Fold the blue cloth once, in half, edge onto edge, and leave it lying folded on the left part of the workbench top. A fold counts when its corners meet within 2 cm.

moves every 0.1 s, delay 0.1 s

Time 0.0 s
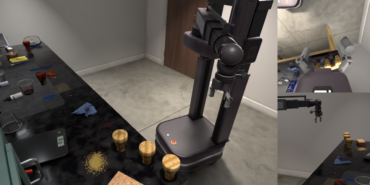C532 R577608398500600500538500408070e581559424

hold
R493500502500501500500
R483500505500503500495
R469500510500505500500
R457500514500507500495
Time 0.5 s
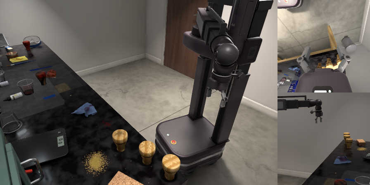C532 R572608400500600500535500406065e578559425

R450500516500508500500
R449500516500509500497
R449500516500509500500
R449500517500508501496
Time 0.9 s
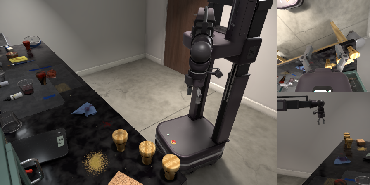C532 R551608406501600500523500403059e561559430

R449500517500508501500
R449500516500509500496
R449500516500509500500
R449500516501508501497
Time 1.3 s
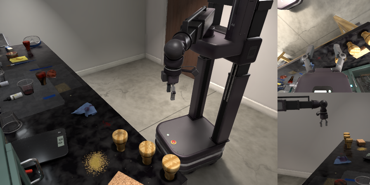C532 R529608413501600499511499401052e542559436

R449500516501508501500
R449500516500509500496
R449500516500509500500
R449500516500508501497
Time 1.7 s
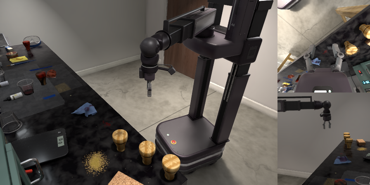C532 R506608420501600500498500400045e523559441

R449500516500508501500
R450500516500509501496
R450500516500509500500
R449500516500508500497
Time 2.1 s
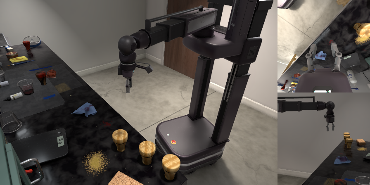C532 R484608427500600500485500401038e504559446

R449500516501508500500
R449500516501509501496
R450500516500509501500
R449500516500508501497
